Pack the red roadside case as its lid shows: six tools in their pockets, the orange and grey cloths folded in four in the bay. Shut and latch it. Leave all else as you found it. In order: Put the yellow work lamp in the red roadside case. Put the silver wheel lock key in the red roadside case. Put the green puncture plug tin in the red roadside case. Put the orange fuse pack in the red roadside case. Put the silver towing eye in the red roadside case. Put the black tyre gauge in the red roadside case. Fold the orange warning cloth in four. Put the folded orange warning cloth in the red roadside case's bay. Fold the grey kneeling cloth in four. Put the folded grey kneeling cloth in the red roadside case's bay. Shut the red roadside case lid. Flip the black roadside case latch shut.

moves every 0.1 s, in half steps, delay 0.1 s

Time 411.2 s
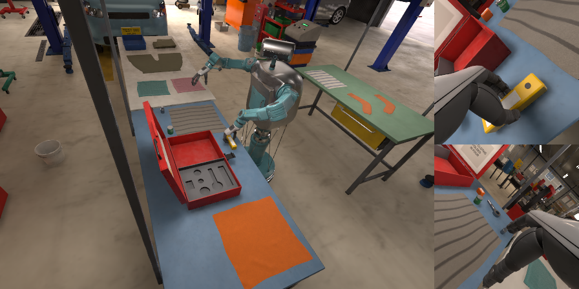C543 R485704639486598490420482443096t515488623i521606624m504606625e539691718 L546750533518598506593481532031t516477624i521431625m504430625e592655488

Lm500511496
hold
hold
L500490500
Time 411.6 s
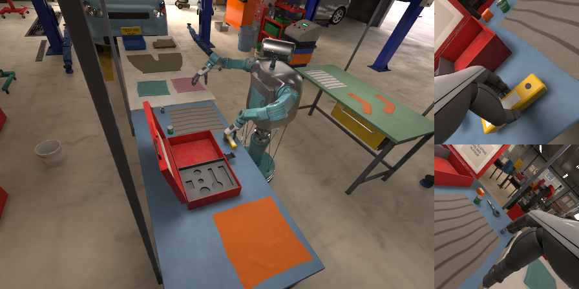C543 R485704639486598490420482443096t515488623i521606624m504606625e539691718 L545750533518598506593481532031t516477624i521432625m504431625e592655488

L500480500
L501456498
L501434494
L495420478
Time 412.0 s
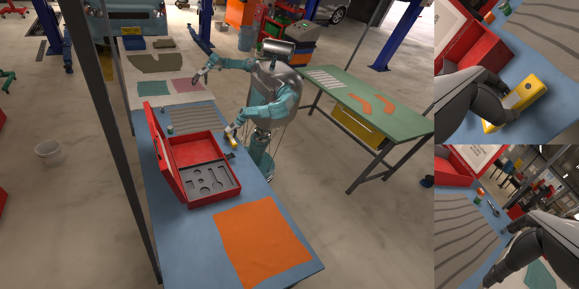C543 R485704639486598490420482443096t515488623i521606624m504606625e539691718 L546744533518598506593481532031t516477624i521432625m504431625e594651488

L493420456e562456488
L490430430e574474481
L488442412500498500500
L487450404
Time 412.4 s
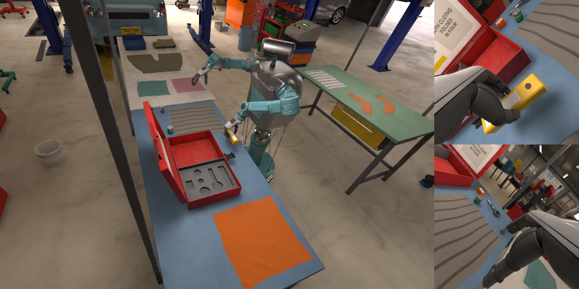C543 R485704639486598490420482443096t515488623i521606624m504606625e539691718 L544728522518598506593481532031t516477624i521432625m504431625e606643485

L486452402
L485456399
L486462397498498499500
L487470395
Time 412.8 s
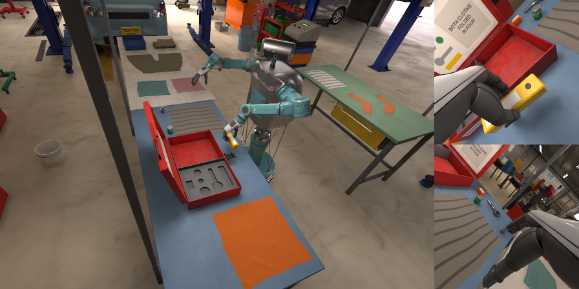C543 R485704639486598490420482443096t515488623i521606624m504606625e539691718 L540719502518598507592481533031t516477624i521432625m504431625e618642482

L485478395
L484490392e504520493
L484498392500498500500
L485506390
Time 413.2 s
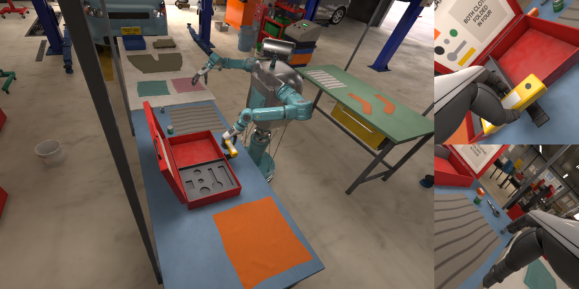C543 R485704639486598490420482443096t515488623i521606624m504606625e539691718 L537715479518598507592481534031t516477624i521432625m504431625e621645481

L486512393
L485520395t501472491
L485526399
L488544420497498501500
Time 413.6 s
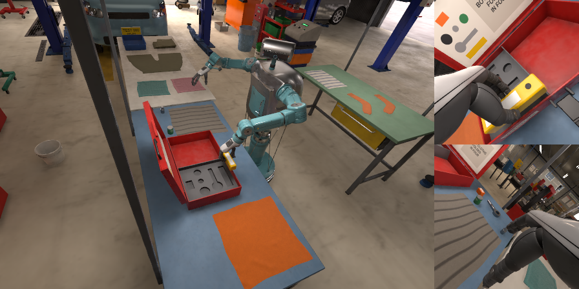C543 R485704639486598490420482443096t515488623i521606624m504606625e539691718 L533719457518598508592480534031t515477624i521432625m504431625e616650480

L493558447
L497564474e470526501
L499558488e475510506
L499534497
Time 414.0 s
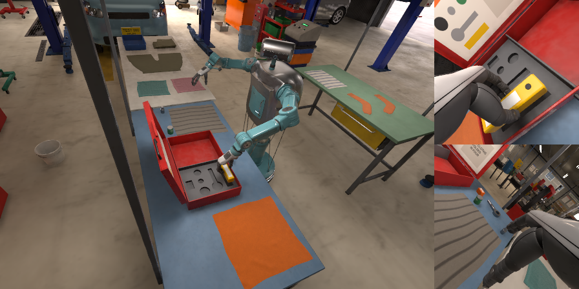C543 R485704639486598490420482443096t515488623i521606624m504606625e539691718 L532731448518598508592481535031t515477624i521432625m504431625e608656481

L500510500
hold
hold
hold
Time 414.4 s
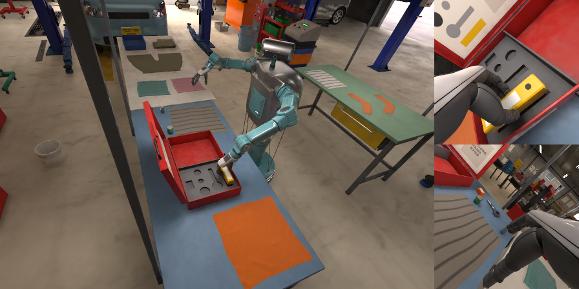C543 R485704639486598490420482443096t515488623i521606624m504606625e539691718 L532734448518598507592481535031t515477624i521432625m504431625e606657481

L498500499505500494500
L499506497518498486500
L497510501520498486500e450526516
L496512503e465514512
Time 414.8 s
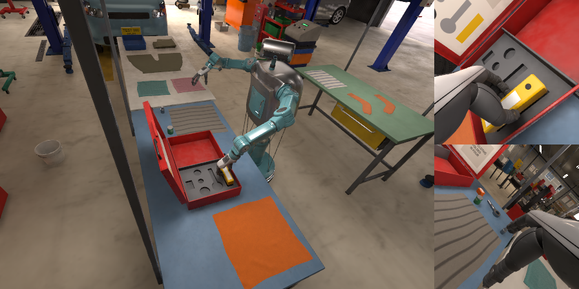C543 R485704639486598490420482443096t515488623i521606624m504606625e539691718 L532735448523596515590473535031t515477624i521432625m504431625e602659482

L497508501503500499500e481502506
L501510498e489500504
L499506493e483496507
L496502489e479498510
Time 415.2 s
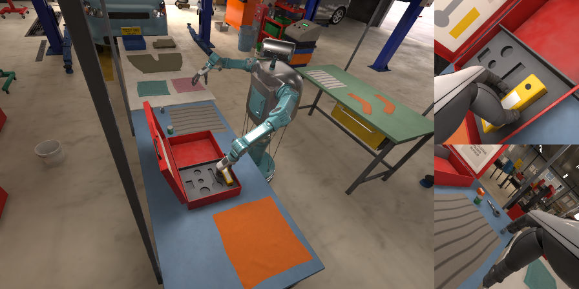C543 R485704639486598490420482443096t515488623i521606624m504606625e539691718 L531737448525595518589470534031t515477624i521431625m504431625e597661484

L499498493496500507500e500488500
L505504498494500513500
L505504503492500516500
L506508505490500515500
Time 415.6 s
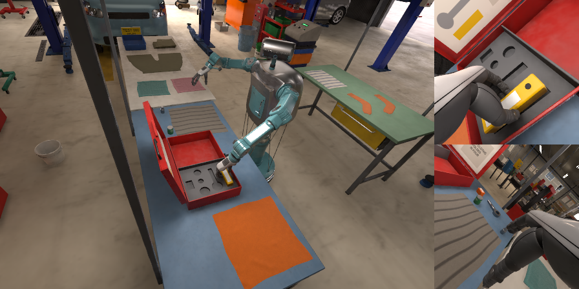C543 R485704639486598490420482443096t515488623i521606624m504606625e539691718 L532737447520597515591476535031t515477624i521432625m504431625e598658485

L504510506490500511500
L504508506491500505500
L502504505
hold
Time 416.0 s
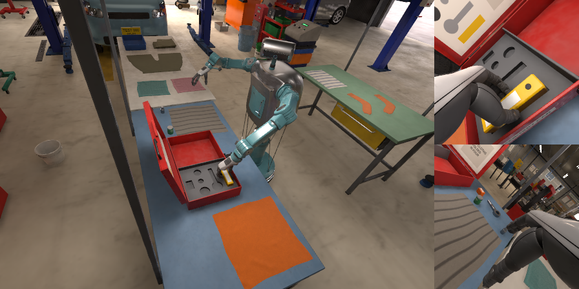C543 R485704639486598490420482443096t515488623i521606624m504606625e539691718 L532739448513599509592484536031t515477624i521432625m504431625e603655483

hold
L497500501t502477493i499516495m501509497
Lt501490498i500507498m500504499
L496496498t500501500i500499500m500499500
L496492498t500501500
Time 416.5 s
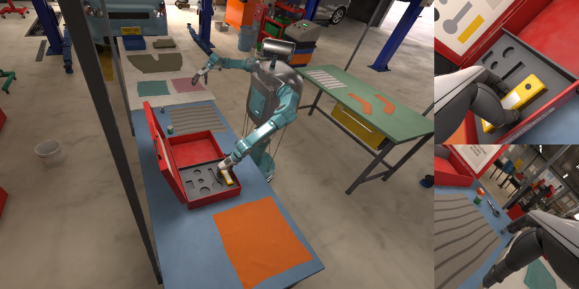C543 R485704639486598490420482443096t515488623i521606624m504606625e539691718 L532740448514599509592484536031t515477624i521431625m504431625e603655483

L496484498t500501500i500498500m500498500
L496478498t500502500i500498500m500498500
L496468498t500504500i500495500m500495500
L498460499t500509500i500490500m500491500
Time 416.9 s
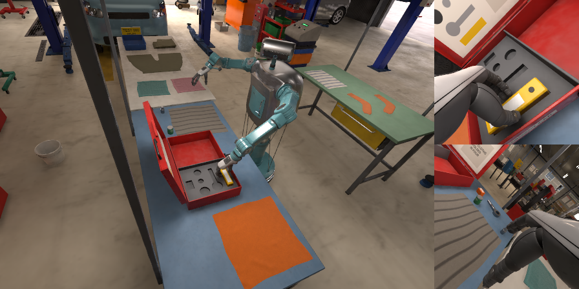C543 R485704639486598490420482443096t515488623i521606624m504606625e539691718 L531737448513599509592484536035t515480624i521429625m504429625e603654483

L496446503t500513500i500486500m500486500
L497436510t500513500i500486500m500486500
L491432531498502504500
L486436556496504507500
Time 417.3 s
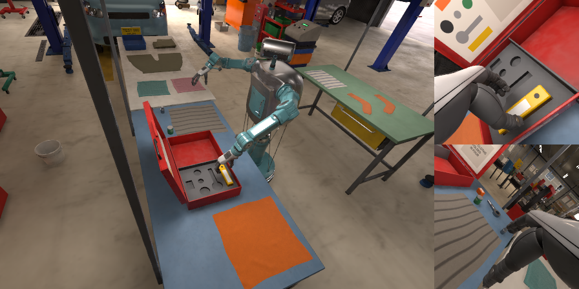C543 R485704639486598490420482443096t515488623i521606624m504606625e539691718 L530726448513599509592485536061t515491624i521415626m504415626e605648484

L484444577495506511500
L488454588495506511500
L503464593495506511500e531436527
L521472593496506513500e541440525
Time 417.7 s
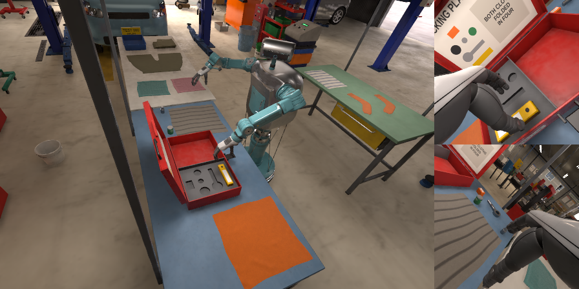C543 R485704639486598490420482443096t515488623i521606624m504606625e539691718 L528714462507600505594492533070t515496624i521411626m504411625e610634488

L534480590496506513500e544442528
L541486585496506513500e532436540
L542494574496506512500e530450535
L541496562498504508500e554490500
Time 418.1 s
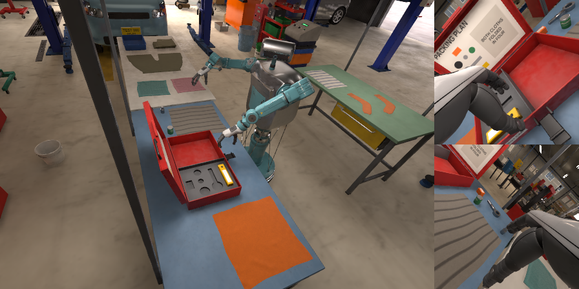C543 R485704639486598490420482443096t515488623i521606624m504606625e539691718 L534709480497600500596503529070t515496624i521411626m504411625e617621495

L538500554499504506500e575534466
L537500552498504508500e577546462
L543498561496504509500e578548469
L547496568495504511500e574546476
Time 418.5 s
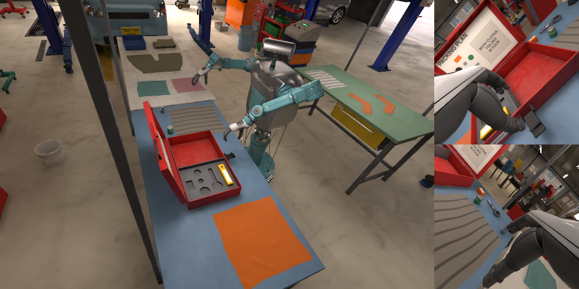C543 R485704639486598490420482442096t515488623i521606624m504606625e539691718 L542709492491600499596509526070t515496624i521411626m504411625e631624491

L544496560496504509500
L532498543496504507500
L516500521
hold
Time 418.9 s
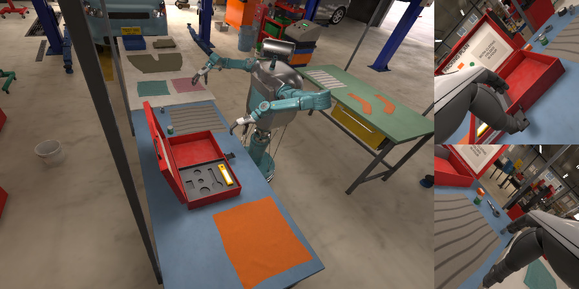C543 R485704639486598490420482443096t515488623i521606624m504606625e539691718 L550708504483598496596517523070t515496624i521411626m504411625e643633487

hold
L500500500
L500500500
L501500494502496501500
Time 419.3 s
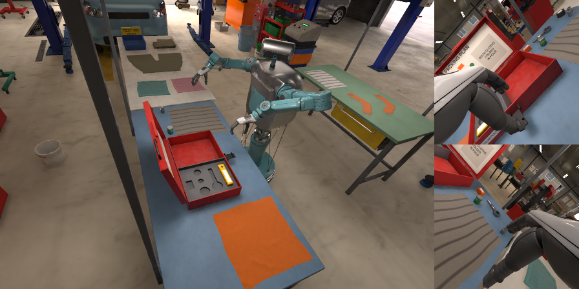C543 R485704639486598490420482443096t515488623i521606624m504606625e539691718 L551708505483598496596517522070t515496624i521411626m504411625e644633487

L502498483503492504500e514518494
L502496474504488506500e525532490
L502496465505484507500e529544487
L502500461507480508500e532556485
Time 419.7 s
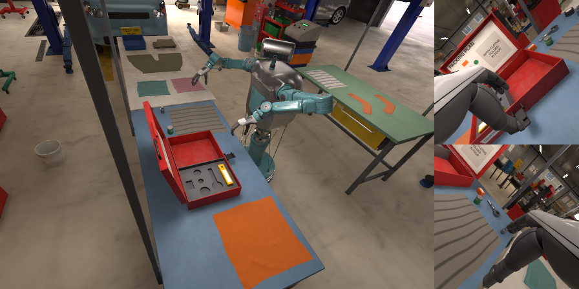C543 R485704639486598490420482442096t515488623i521606624m504606625e539691718 L551707501480598497594520529070t515496624i521411626m504411625e647637486

L501506462509480509500e529572483
L497512470512480508500e523586480
L491518478516482508500e511594483
L482524491518484504500e495606482
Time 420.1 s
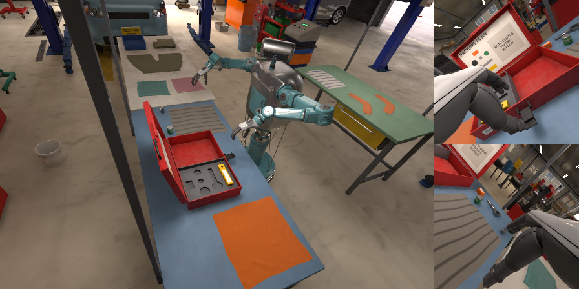C543 R485704639486598490420482442096t515488623i521606624m504606625e539691718 L551709494475597501587522544070t515496624i521411626m504411625e652651482

L471528508519490503500
L459528529519496503500e457606488
L447526550518502500500e436602491
L434518570513510497500e410588493
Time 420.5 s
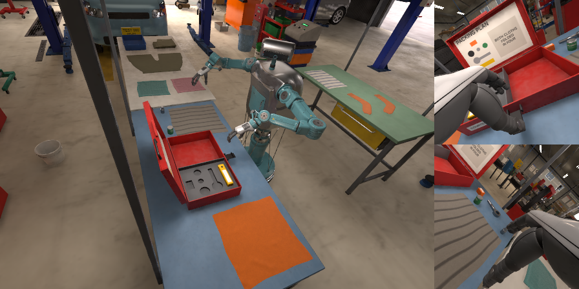C543 R485704639486598490420482443096t515488623i521606624m504606625e539691718 L544714497473595513584517552070t515496624i521411626m504411625e649672479

L431512586509518495500e394574502
L430500597505524494500e385556508
L434490606499528493500e379536514
L440482609492530494500e377516520
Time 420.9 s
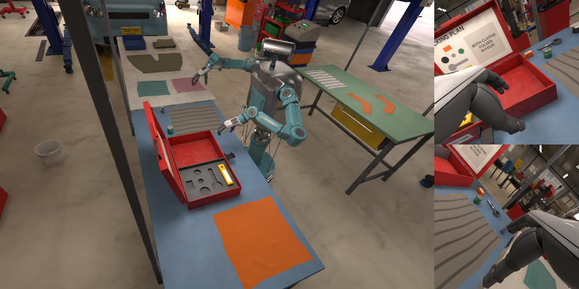C543 R485704639486598490420482443096t515488623i521606624m504606625e539691718 L530716516480595522591510540070t515496624i521411626m504411625e628688479

L449478609487530494500e381498524
L459476600483528494500e388486528
L469474590480526495500e400476531
L477476578479524497500e415470532
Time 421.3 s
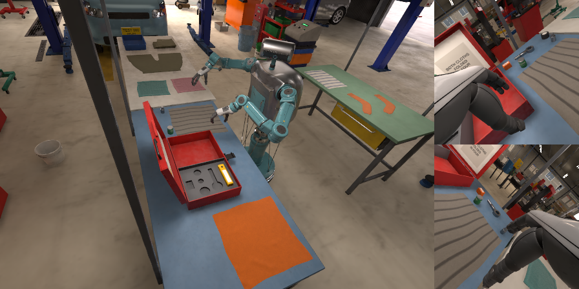C543 R485704639486598490420482443096t515488623i521606624m504606625e539691718 L521712538488598515598509519070t515496624i521411626m504411625e603689485

L483478565479520497500e430468530
L489482550483516498500e447472525
L493486537487512500500e461478521
L497490523491508500500e476484513
